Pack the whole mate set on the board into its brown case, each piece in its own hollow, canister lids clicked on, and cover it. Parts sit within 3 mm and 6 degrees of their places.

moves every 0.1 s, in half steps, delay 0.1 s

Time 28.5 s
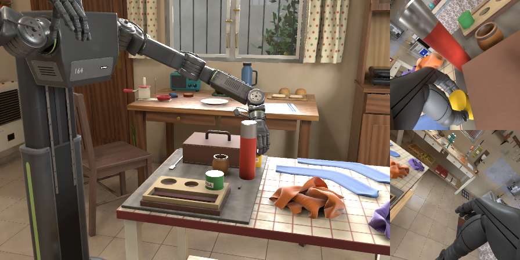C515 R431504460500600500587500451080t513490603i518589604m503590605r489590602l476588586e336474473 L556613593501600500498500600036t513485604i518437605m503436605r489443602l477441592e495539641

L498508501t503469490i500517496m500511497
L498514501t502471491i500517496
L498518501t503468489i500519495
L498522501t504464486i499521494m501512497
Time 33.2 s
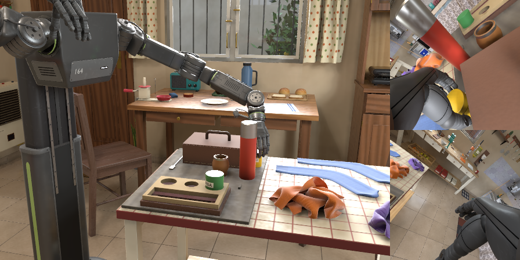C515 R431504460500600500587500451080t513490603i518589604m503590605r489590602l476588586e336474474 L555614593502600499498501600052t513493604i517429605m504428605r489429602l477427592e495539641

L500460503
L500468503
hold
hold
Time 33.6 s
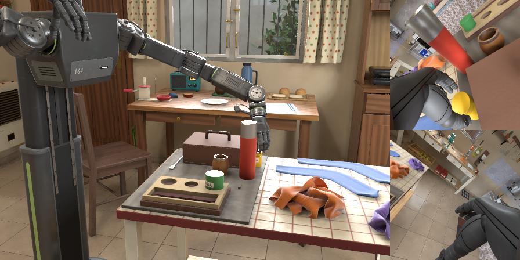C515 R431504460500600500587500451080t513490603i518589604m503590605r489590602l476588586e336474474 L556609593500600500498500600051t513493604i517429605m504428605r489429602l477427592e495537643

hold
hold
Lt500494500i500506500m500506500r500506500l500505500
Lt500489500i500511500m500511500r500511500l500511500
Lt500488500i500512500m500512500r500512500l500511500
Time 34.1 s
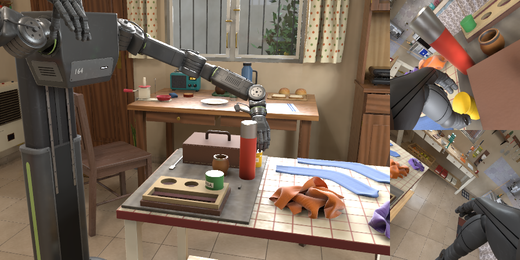C515 R431504460500600500587500451080t513490603i518589604m503590605r489590602l476588586e336474474 L556608593500600500498500600041t513488605i517434605m504434606r489434602l477433592e495537643

Lt500489500i500512500m500513500r500512500l500511500
Lt500490500i500505500m500506500r500505500l500504500
Lt500497500i500505500m500506500r500505500l500505500
Lt500496500l500504500
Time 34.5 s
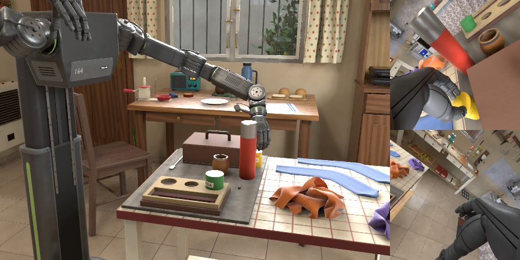C515 R431504460500600500587500451080t513490603i518589604m503590605r489590602l476588586e336474474 L556608593500600500498500600019t513476605i517445605m504445606r489445602l477442592e495537643

Lt500494498i500505499m500503499
Lt500498500i500501500m500501500
hold
L498500501
L500504500
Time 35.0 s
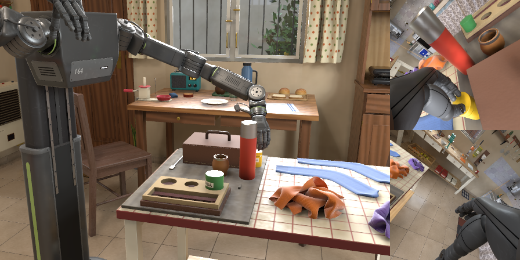C515 R431504460500600500587500451080t513490603i518589604m503590605r489590602l476588586e336474474 L556608593500600500498500600014t513474605i517447605m504448606r489447602l477446592e495537643

L499510498
L497516500
L498520501
L497524503m500499500
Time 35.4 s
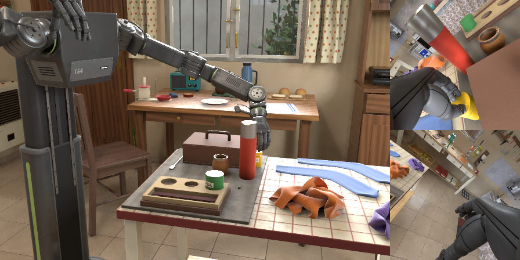C515 R431504460500600500587500451080t513490603i518589604m503590605r489590602l476588586e336474474 L556609593500600499498501600014t513474605i517447605m504448605r489447602l477446592e495537642

L498528504
L500528503t499499500
Lm499498500
Li501499500
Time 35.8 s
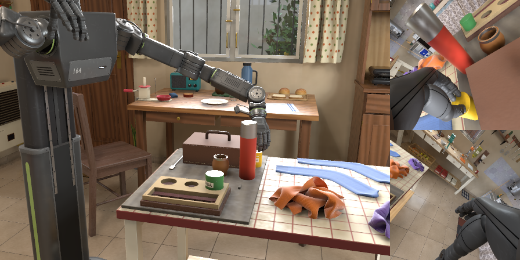C515 R430504460500600500587500451080t513490603i518589604m503590605r489590602l476588586e336474473 L556610592500600500498500600014t513475605i517448605m504448605r489447602l477446592e495538640

L500522503t499498500
L498514504
L498504504i500499501m500499501
L498494504
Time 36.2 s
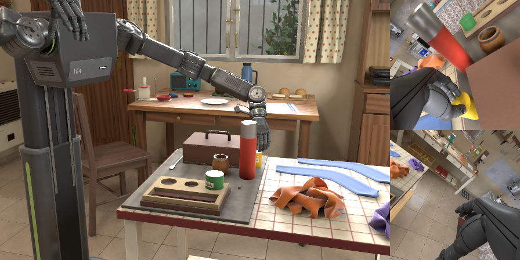C515 R430504460500600500587500451080t513490603i518589604m503590605r489590602l476588586e336474473 L556610593500600500498500600015t513474605i518447605m503447605r489447602l477446592e495538641

L497488503
Lm501501500
hold
Lt500501500i500501500
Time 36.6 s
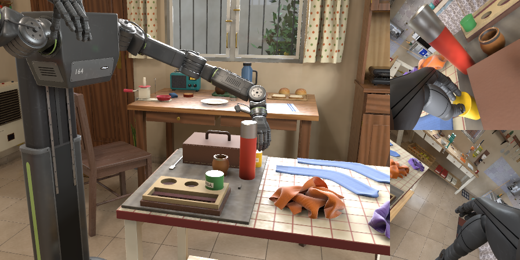C515 R431504460500600500587500451080t513490603i518589604m503590605r489590602l476588586e336474474 L556609593500600500498500600014t512473605i518447606m504447605r489447602l477446592e495537643

hold
hold
Lt501502500i500498500m500498500r500498500l500498500
Lt501508500i500492500m500493500r500493500l500492500
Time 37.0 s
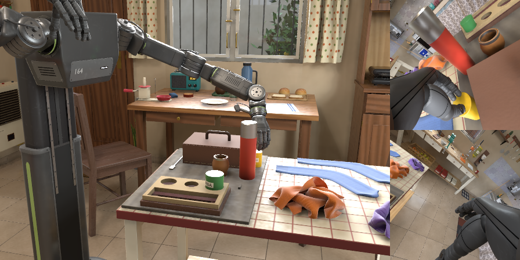C515 R431504460500600500587500451080t513490603i518589604m503590605r489590602l476588586e336474474 L556608593500600500498500600015t512474605i518447606m504447605r489446602l477445592e495537643

Lt500513500i500487500m500487500r501490500l500489500
Lt500517500i500484500m500485500r501485500l499484500
Lt500514500i500487500m500486500r500488500l501488500
Lr500490500
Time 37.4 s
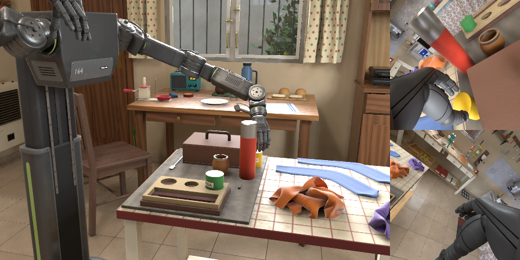C515 R431504460500600500587500451080t513490603i518589604m503590605r489590602l476588586e336474474 L556608593500600500498500600048t513491605i518430606m504431606r490431602l476428592e495537643

Ll501497499
hold
L498502501
L498516501
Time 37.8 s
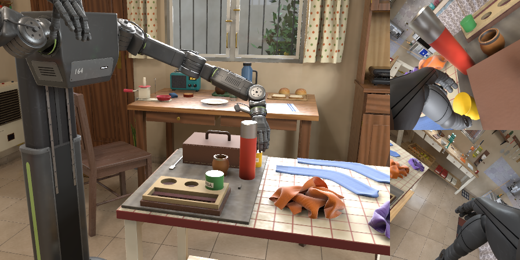C515 R431504460500600500587500451080t513490603i518589604m503590605r489590602l476588586e336474474 L556608593500600500498500600055t513495605i518427606m504427605r490426602l477428592e495537643

L498530501
L498528501
hold
hold
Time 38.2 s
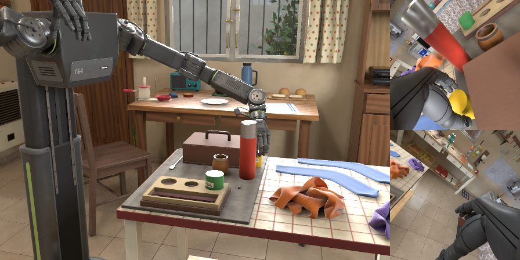C515 R431504460500600500587500451080t513490603i518589604m503590605r489590602l476588586e336474474 L556613593500600500498500600055t513495605i518427606m504427605r490426602l478428593e495540640

hold
hold
Lt500494500i500503500m500506500r500506500l499502499
Lt500489500i500509500m500511500r500511500l499507499
Li500509500r500507500l500508499
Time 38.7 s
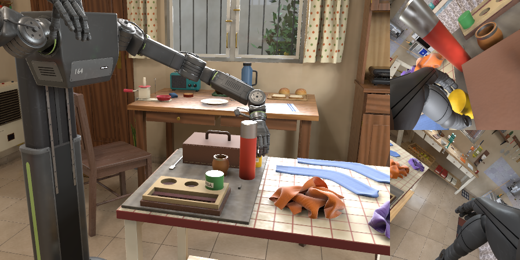C515 R431504460500600500587500451080t513490603i518589604m503590605r489590602l476588586e336474474 L556613593500600500498500600046t513490605i518431606m504432606r490432602l477432592e495540640

Lt500496500i500504500r500505500l500502499
Lt500500499i500502499m500501499r500504500l500503500
Lt501487498i499508499m500504499r500506500l500504500
Lt502474494i499514497m500507498
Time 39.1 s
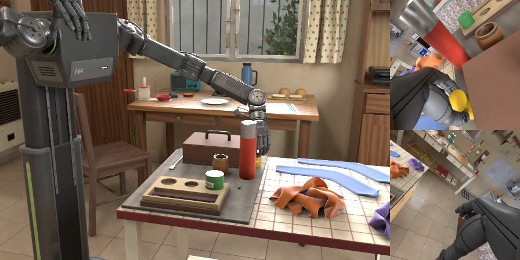C515 R431504460500600500587500451080t513490603i518589604m503590605r489590602l476588586e336474474 L556613593500600500498500600038t513487604i518436605m504436605r490439602l477437592e495540640

Lt502469491i499516496m500509498
L497492500t502476494i500514497m500508498
L497478500t501484497i500511498r500502500l500503500e505482512
L498472501t500488498i500509499m500506499
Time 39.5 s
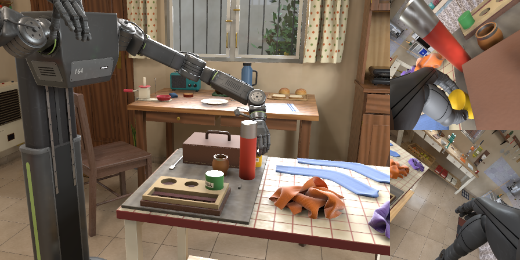C515 R431504460500600500587500451080t513490603i518589604m503590605r489590602l476588586e336474474 L556612593500600500498500600036t513484605i518436606m503435605r490441602l477440592e495539641

L498476501t500491498i500507499m500505499
Lt500493499i500506499m500504499
Lt500494499i500505499
L498498501t500492499
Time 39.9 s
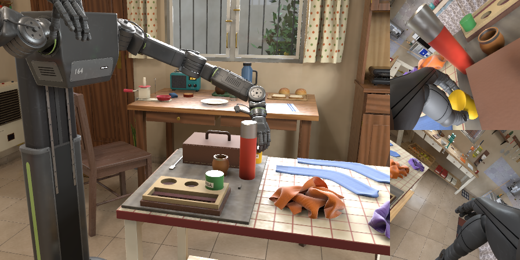C515 R431504460500600500587500451080t513490603i518589604m503590605r489590602l476588586e336474474 L556609593500600500498500600037t513486605i518437605m503436605r490443602l477442592e495537642

Lt500490498i499506499m500504499
L498492501t500487498i499507499m500505499
L496464501
L493428501t501486498i500508499
L483394496t501487498
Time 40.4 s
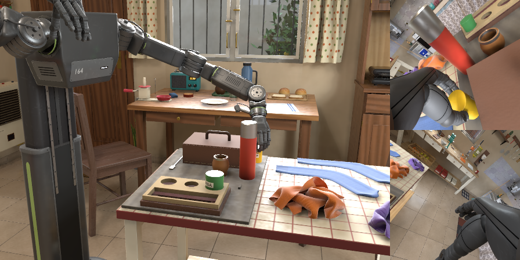C515 R431504460500600500587500451080t513490603i518589604m503590605r489590602l476588586e336474474 L556606593500600500498500600037t512486604i517437605m503436605r490443602l477442592e495534646

L471374493500502500500
L452372485t500488498i500507499
L433380478t500489498
L408406470500502503500i500506499e481450559
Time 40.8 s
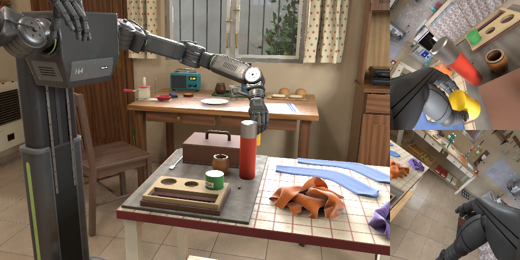C515 R431504460500600500587500451080t513490603i518589604m503590605r489590602l476588586e336474474 L551586591501600500499500600037t512486604i518437606m503436605r490443602l477442592e494524657

L387432461500504503500t500490498
L373470452500506503500m501504499
L371500443498508501500
L379528428498510501500t501488498i499507499m500505499
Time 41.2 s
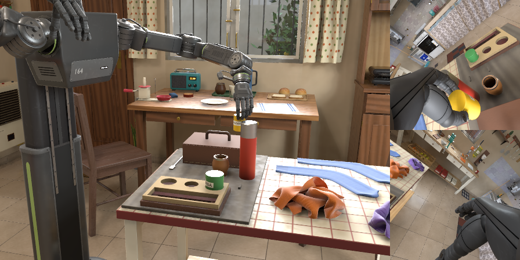C515 R431504460500600500587500451080t513490603i518589604m503590605r489590602l476588586e336474473 L532576584501600501501499600037t512486604i518437605m504436605r490443602l477442592e490519665

L392546413500512503500t501487498
L409552396501514502500e531532433
L426552385500512500500e535536414
L434546376500510500500e534540400
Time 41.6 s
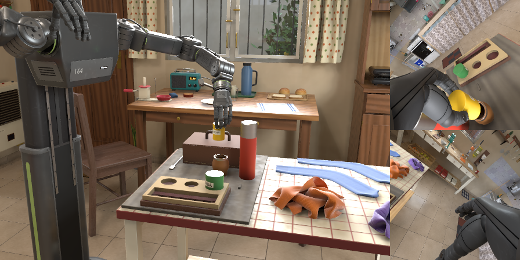C515 R431504460500600500587500451080t513490603i518589604m503590605r489590602l476588586e336474473 L515583568500600501508499600037t512486604i517437606m503436605r490443602l477442592e494524656

L437544373500508500500e529540393
L434544376498508501500e521542387
L432544380497506500500e514540388
L434546391499506498500
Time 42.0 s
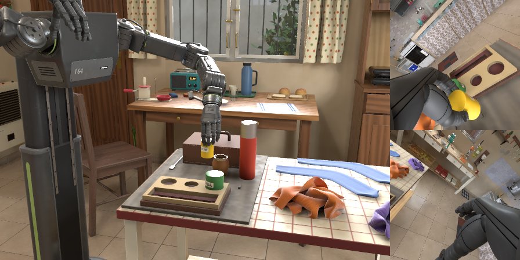C515 R431504460500600500587500451080t513490603i518589604m503590605r489590602l476588586e336474474 L505591547499600502513498599037t512486604i517437606m503436605r490443602l477442592e499531638

L438544406
L454546434
L471546462
L489534486
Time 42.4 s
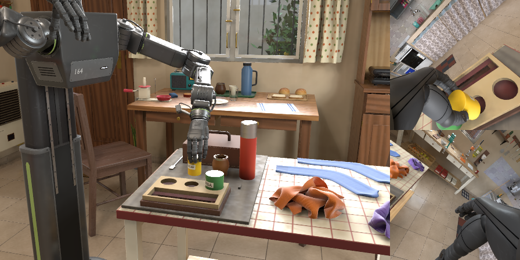C515 R431504459500600500587500451080t513490603i518589604m503590605r489590602l476588586e336474474 L496599531500600502515498599037t512486604i517437606m503436605r490443602l477442592e498537624

L496518498
hold
hold
hold
